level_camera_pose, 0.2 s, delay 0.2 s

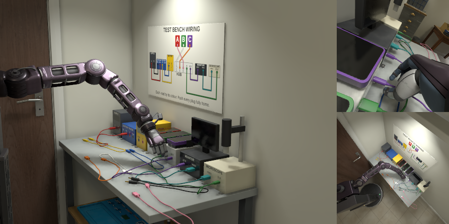R -16 472 1516, 28 95 13, 41 0 -91, 10, tips 13 24 104, 12 55 106, 6 37 63, -8 34 56, -18 33 50. Base. Camera 523, 0 19 98, 100 0 0
R496618629528595513541500409010t500500500i500500500m500500500r500500500l500500500 B500500500

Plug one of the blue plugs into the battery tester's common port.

R489607625526595515550500413010
